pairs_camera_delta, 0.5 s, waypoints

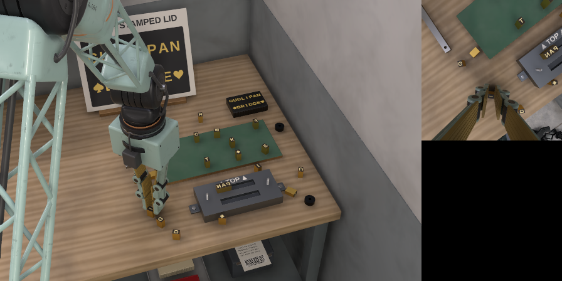R -130 137 1346, 2 71 70, 88 32 -35, 15. Base. Camera 1077, -1 -71 -70

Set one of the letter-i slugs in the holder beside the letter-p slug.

position x=+6 y=-22 z=-19 rotation rx=+0.1 ry=+1.1 rz=+1.0 grip=-15 | base forward=+0 left=+0 turn_left=+0.0
